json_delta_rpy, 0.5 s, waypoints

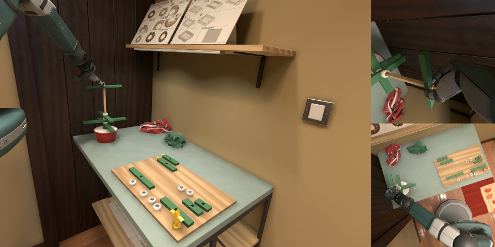R 389 600 339, 70 21 -68, -30 95 -1, 11, tips 15 29 124, 15 65 125, 7 45 62. Base. Camera 413 -659 520, 35 88 -30, 93 -35 8

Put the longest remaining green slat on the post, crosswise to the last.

{"arm": {"position": {"x": -0.5, "y": 0.6, "z": -105.1}, "rotation": {"roll": 0.5, "pitch": 0.0, "yaw": -0.1}, "grip": 0.00, "thumb": {"thumb_x": 0.5, "thumb_y": 10.1, "thumb_z": -2.2}, "index": {"index_x": 1.0, "index_y": -10.0, "index_z": -2.5}, "middle": {"middle_x": 0.0, "middle_y": 0.0, "middle_z": -0.1}}, "base": {"forward": -0.1, "left": 0.0, "turn_left": 0.0}}
